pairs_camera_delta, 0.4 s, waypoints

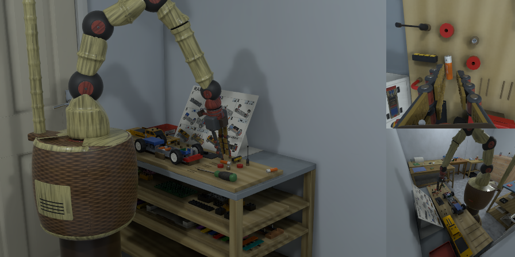R 121 96 2152, 19 89 43, -64 44 -63, 20. Camera 697, -1 -97 -25

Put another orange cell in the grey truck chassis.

position x=+8 y=+30 z=+15 rotation rx=-0.1 ry=-1.0 rz=-0.2
